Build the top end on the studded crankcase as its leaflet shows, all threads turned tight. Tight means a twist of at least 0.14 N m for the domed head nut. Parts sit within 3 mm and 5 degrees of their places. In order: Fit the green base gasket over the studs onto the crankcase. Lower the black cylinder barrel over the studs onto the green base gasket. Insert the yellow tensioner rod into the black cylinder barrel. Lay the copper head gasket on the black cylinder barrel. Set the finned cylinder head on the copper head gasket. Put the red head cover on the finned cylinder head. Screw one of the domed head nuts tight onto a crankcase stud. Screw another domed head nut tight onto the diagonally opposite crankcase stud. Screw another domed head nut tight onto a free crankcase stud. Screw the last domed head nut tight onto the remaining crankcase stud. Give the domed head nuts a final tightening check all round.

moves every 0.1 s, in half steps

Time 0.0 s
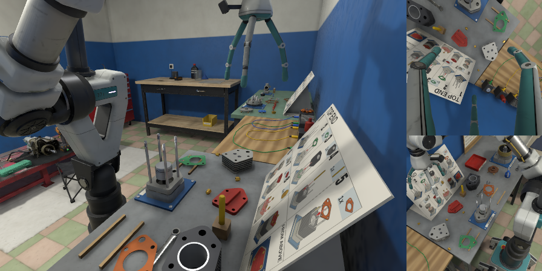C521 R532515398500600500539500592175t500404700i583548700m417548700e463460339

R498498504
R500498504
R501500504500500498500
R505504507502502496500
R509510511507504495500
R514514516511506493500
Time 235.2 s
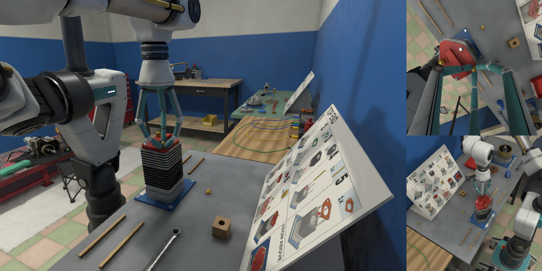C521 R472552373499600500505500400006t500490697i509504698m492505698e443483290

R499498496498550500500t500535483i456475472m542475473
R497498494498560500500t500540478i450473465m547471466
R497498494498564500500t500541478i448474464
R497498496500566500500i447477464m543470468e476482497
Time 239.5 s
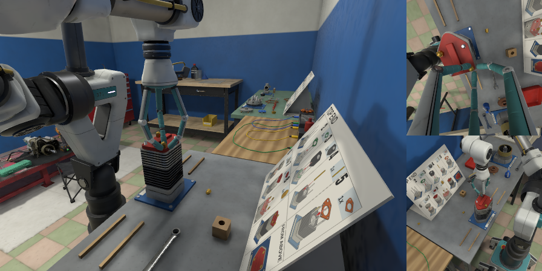C521 R474551371499600500531500405015t500484700i511507699m488507699e444486289

R504500499
hold
hold
hold
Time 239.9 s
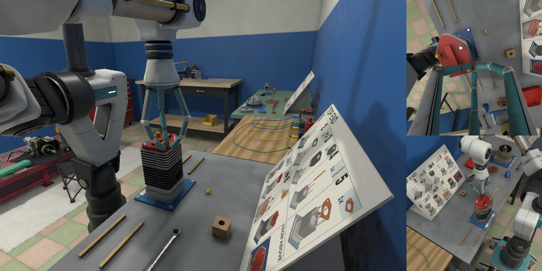C521 R475551371500600500531500405014t500486700i511507699m488507699e444486289

hold
Rt500500499
R498498502t500499499i502501500m498501500
R500498504
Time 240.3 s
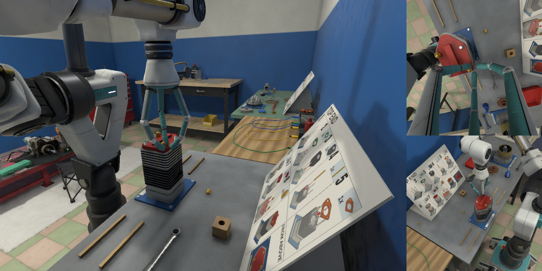C521 R475552371499600500531500405017t500484699i512507699m487507699e444486289

R501492506
R501486508
R495480509
R489480511
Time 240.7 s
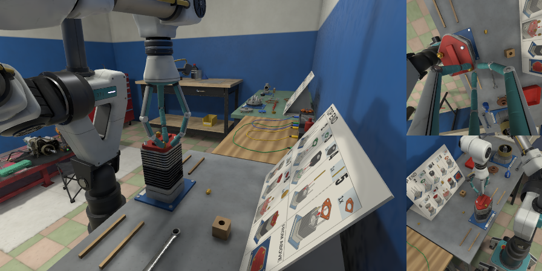C521 R475550372499600500531500405018t500484699i513508699m486508699e444485289

R485486510
R483492508
hold
R493498505
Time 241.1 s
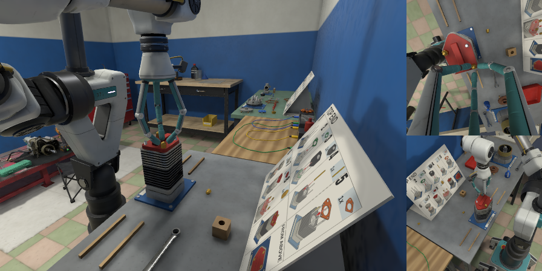C521 R472548372499600499531500405018t500485699i513508699m486508699e444484290

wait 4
R500498502
hold
hold
R500504504500486500500
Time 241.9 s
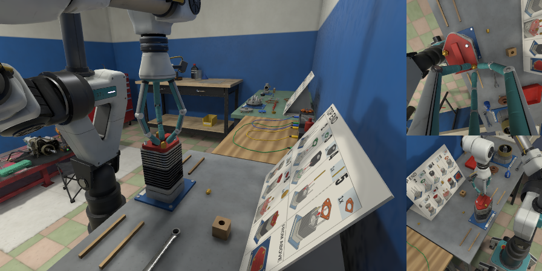C521 R472548373499600499531500405018t500485699i513508699m486508699e444484290

R500510504500474500500
R498514504500470500500
R498514502500472500500e501518492
R498510502e497510494
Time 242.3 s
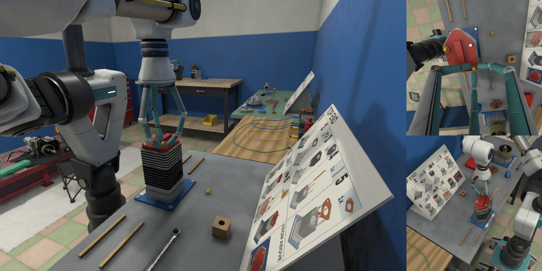C521 R472551373499600500548500412018t500485699i513508699m486508699e446487289

R500504502500492500500
Rt500499501
R498500504
hold
Rt500501500i498499500m502499500
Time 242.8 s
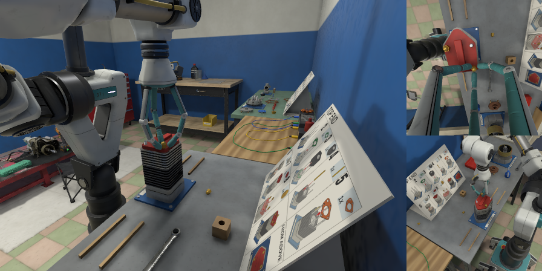C521 R472551373499600500550500413017t500486699i513508699m486508699e446487289

Rt500504500i496497500m504498500
hold
Ri496498500m504498500
Rt500504499i494497498m506497498
Rt500507497i490494495m509495496
Rt500508497i488493495m510494496
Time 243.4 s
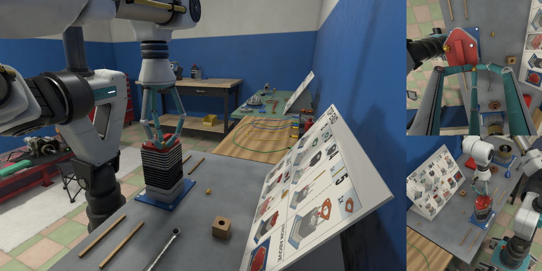C521 R472551373499600500550500413009t500489699i510506699m491505699e446487289

R500498502500504500500t500509497i488493495m510494496
R500498502500512500500
R500498502498534500500
R500498502498558500500t500509497
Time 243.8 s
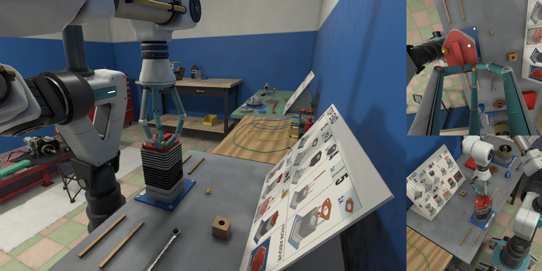C521 R472551373499600499538500407008t500489699i510504699m492506699e445486289

R500498502498588500500e478472499
R500498502500606498500
R500498502500608498500t500511496i485496495m509490496
R500498502500596498500t500512496i482497494m509488495e474472501
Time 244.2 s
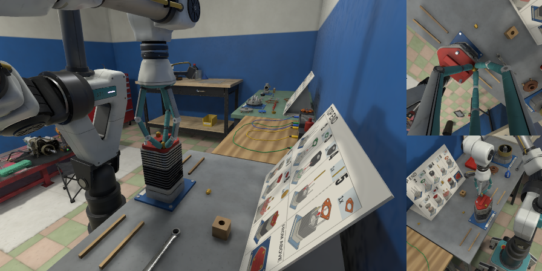C521 R472551373499600500484500401009t500489699i511501699m494509699e442481290

R500498502498562500500t500514495i480498493m509484494
Ri483500494m510482493
R496498503500508500500i483503495m509480493
Rm508479493
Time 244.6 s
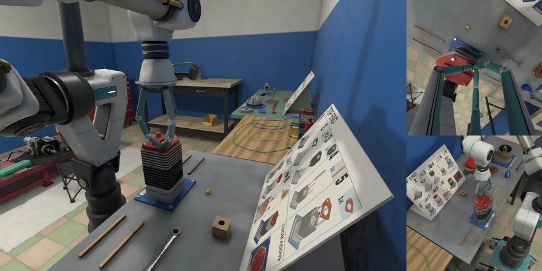C521 R473552373500600499457499410007t500490699i509499698m494509699e440478291

Ri482504495m508478493
Rt500510496i487503496m509489495
Rt500503499i495501499m502494499
Rt500499500i501500500m499500500
Rt500499500m498500500
Rt500498500i501501500m498501500
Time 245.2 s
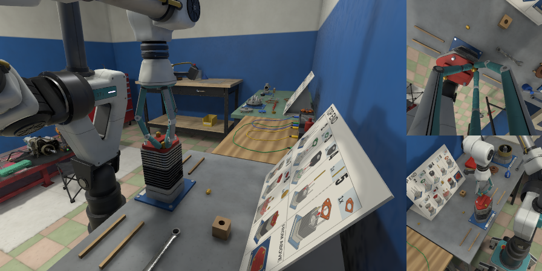C521 R472551373500600500457500410011t500488699i512499699m493511699e440478291

Rt500498500i501502500m497501500
hold
Ri500502499
R500496504t500501500
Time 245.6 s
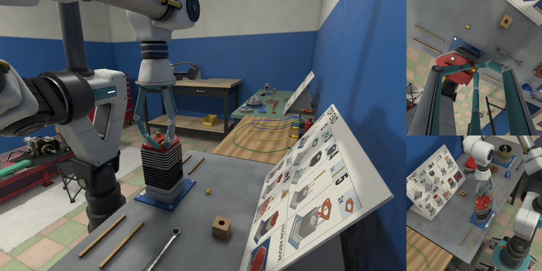C521 R472551373500600500457500410015t500486699i513501698m490512699e440478291

R500494504i499501499
R500490504500496500500
R498488502500472500500i499500500
R498488502500442500500
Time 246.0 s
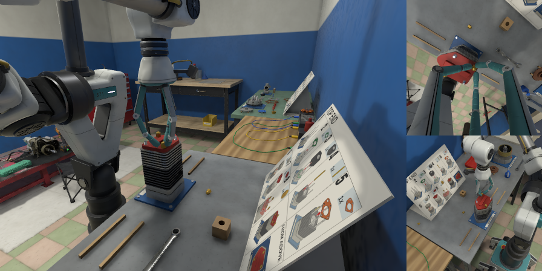C521 R472550373500600500467500406014t500487699i512502698m490512699e440478291

R500496502500410500500t500499500i501502501m499499500e515532492
R500504504500388502500i501503501m498498500
R500508504500386502500i501504501m497497500
R500510504500400500500t500499500i500504500e516540488
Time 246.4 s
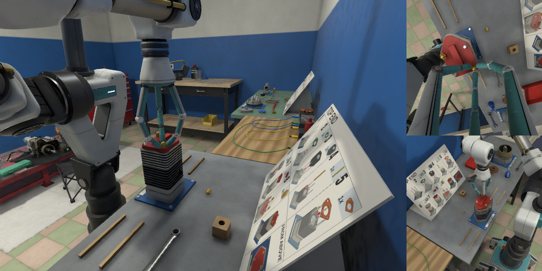C521 R472551373499600500532500405016t500486699i513505699m488509699e445485290

R500506502500436500500i500503500
Rm499499500
R496500503t500499501
hold
R496500501500500500500
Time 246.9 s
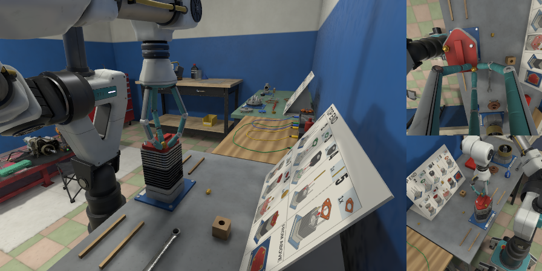C521 R472551373499600500550500414016t500487699i513507699m487508699e446487289

hold
hold
R496502501498504500500t500502500i499500500m502499500
R496502501498506500500t500503500i497498500m504498500
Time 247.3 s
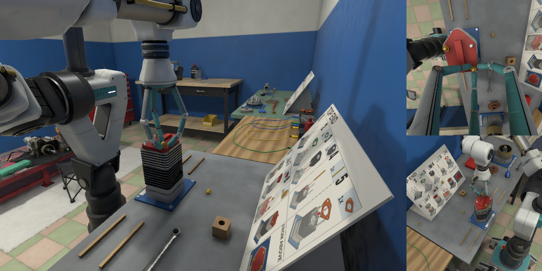C521 R472551373499600500550500413016t500487699i513507699m487508699e446487289

hold
R498500500500504500500t500499500i501500500m499500500
R500500498500508500500t500510497i489494496m511493496
R502500498500514500500t500522491i475486488m525485487
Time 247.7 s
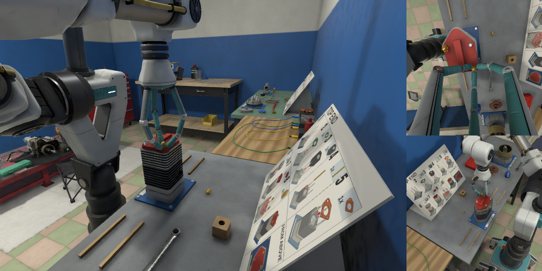C521 R472552372499600500547500412009t500489699i510506698m491505699e445487289

R502498498500522500500t500532485i462479479m538479478
R502498498498528500500i468482482m531482482
R502498498498534500500t500525489i472485485m526485485
R502498498498538500500t500523490i475487487m523486487
